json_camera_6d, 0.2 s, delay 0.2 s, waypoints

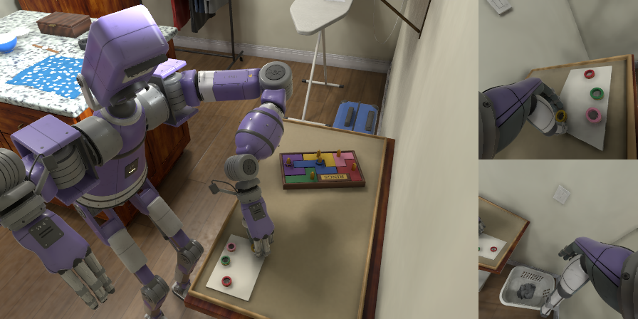R -270 198 633, 5 74 67, 81 37 -47, 96, tips 15 -12 123, 21 106 124, 4 106 125, -13 107 122. L 45 232 975, 5 74 67, -42 -59 69, 31, tips 15 -24 125, 23 -70 126, 6 -70 126, -10 -40 66. Base. Camera 854, -5 -74 -67
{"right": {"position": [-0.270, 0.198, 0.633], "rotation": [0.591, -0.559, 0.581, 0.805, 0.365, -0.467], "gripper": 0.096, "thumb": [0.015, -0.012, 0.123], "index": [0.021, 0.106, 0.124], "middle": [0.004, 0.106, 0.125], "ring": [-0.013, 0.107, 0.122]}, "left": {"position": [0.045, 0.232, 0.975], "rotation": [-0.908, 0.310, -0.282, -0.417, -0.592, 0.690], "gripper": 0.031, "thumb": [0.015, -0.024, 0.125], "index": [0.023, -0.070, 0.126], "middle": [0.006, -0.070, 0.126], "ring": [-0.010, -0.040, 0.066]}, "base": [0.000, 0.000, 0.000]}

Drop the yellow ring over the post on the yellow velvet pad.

{"right": {"position": [-0.269, 0.198, 0.632], "rotation": [0.591, -0.559, 0.582, 0.805, 0.365, -0.467], "gripper": 0.096, "thumb": [0.015, -0.012, 0.123], "index": [0.021, 0.106, 0.124], "middle": [0.004, 0.106, 0.125], "ring": [-0.013, 0.107, 0.122]}, "left": {"position": [0.045, 0.233, 0.976], "rotation": [-0.905, 0.315, -0.287, -0.423, -0.590, 0.688], "gripper": 0.020, "thumb": [0.015, -0.030, 0.125], "index": [0.023, -0.064, 0.126], "middle": [0.006, -0.064, 0.125], "ring": [-0.010, -0.040, 0.066]}, "base": [0.000, 0.000, 0.000]}
